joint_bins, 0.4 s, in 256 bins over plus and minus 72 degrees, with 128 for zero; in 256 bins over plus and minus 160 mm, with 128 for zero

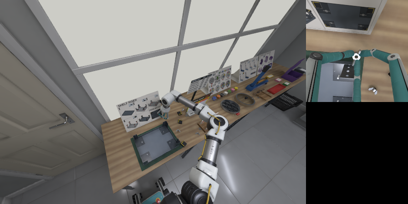R joints 124 59 -120 81 -79 80 -47, 631 -383 91, 11 -1 -99, -41 -91 -3, 12, tips 0 -14 199, 10 5 199, -11 7 199. Torso joints 239. Base. Camera 174 -45 957, 59 -29 -75, -44 -90 0

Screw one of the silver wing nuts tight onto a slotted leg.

137 135 128 178 94 112 184 1 128 128 128 128 128 128 128 127 128 129 128 128 128
